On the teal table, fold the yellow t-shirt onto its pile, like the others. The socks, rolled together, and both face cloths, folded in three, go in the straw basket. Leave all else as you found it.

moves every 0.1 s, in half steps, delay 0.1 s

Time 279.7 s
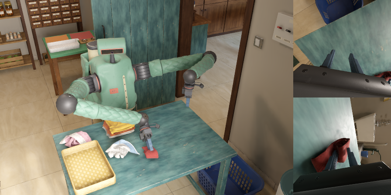C533 R507810589526555420517416448030e387722594 L572780674500600500480500402044e624744787

R490478525e503488503
R489476530e505488505
R491478523e503492503
R493482514504500499500e499496502
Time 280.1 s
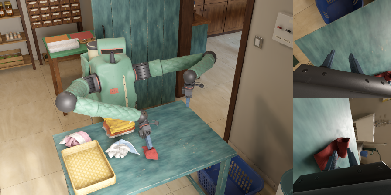C533 R506807593527555420518416448030e387719595 L572780674500600500480500402044e624744787

R497484503509502502500
R498484499514502505500
R498484499520502505500
R498484499524502506503
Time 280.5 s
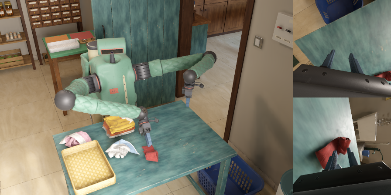C533 R505804595525559423519420444030e385717596 L572780674500600500480500402044e624744787

R499486494529504507500
R499488494531506509500
R499490494533506508500
R499490494533504508500e498504499
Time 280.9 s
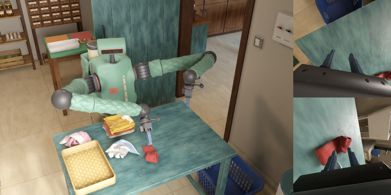C533 R505801594519574436521433429033e381716596 L572780674500600500480500402044e624744787

R501492494531504509500
R501492496529504507500
R499496494529504507500
R498498492526504506503
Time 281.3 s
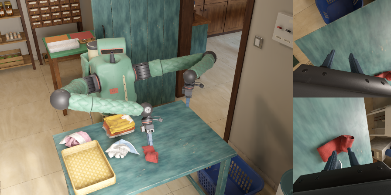C533 R506800593512588454522452415033e379716596 L572780674500600500480500402044e624744787

R500500492526504506500
R500500492526504506500
R500500490526504506500
R500500490526504504500
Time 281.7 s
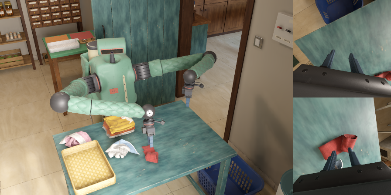C533 R506800591506596472521471407036e379720595 L572780674500600500480500402044e624744787

R501500487528504504500
R501502487528504504500
R501504487528504504500e522530490
R501504485528504505503
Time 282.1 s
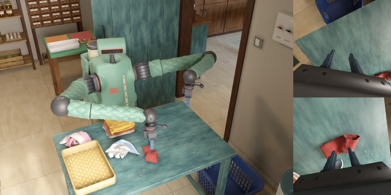C533 R507801588503600491519491402036e380726593 L572780674500600500480500402044e624744787

R501506485528506505500
R502508485528506504500
R502508483528506504500
R502510483528504504500
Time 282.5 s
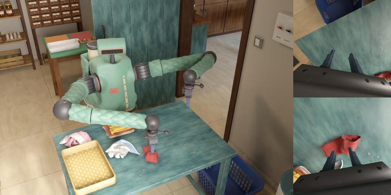C533 R508803584499599514515514402039e383733590 L572780674500600500480500402044e624744787

R500508484526504504500
R499508486521504503500
R500504490515502502500
R501504494511502502500
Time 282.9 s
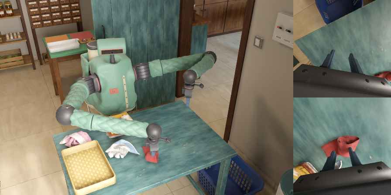C533 R508805581497596529512530405039e386738589 L572780674500600500480500402044e624744787

R500500498506502501500
hold
hold
R498494500
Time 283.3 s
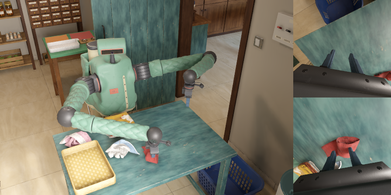C533 R508806580496594535510535407039e387740589 L572780674500600500480500402044e624744787

R498492500500500500503
R498488500
R496484501
R496482501
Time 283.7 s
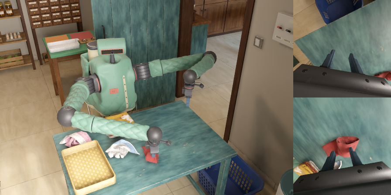C533 R509805580496594535510535407042e387740589 L572780674500600500480500402044e624744787

R499482502
R498486500
R498492499498500500505
R495498489496502499500
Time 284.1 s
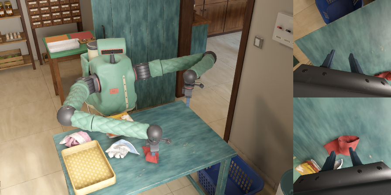C533 R509802580496594535510535407042e387739589 L572780674500600500480500402044e624744787

R496500483494504499507e512502499
R495504472492506500500e513498501
R496504468489506498503
R496506468489506498500
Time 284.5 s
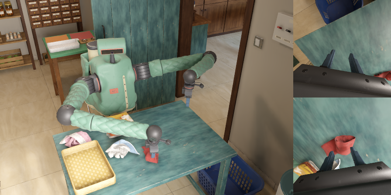C533 R508803577497595531508531405050e387737589 L572780674500600500480500402044e624744787

R495506470489506498500
R495510479489504498500
R495510487491502498504
R496512493492500500500
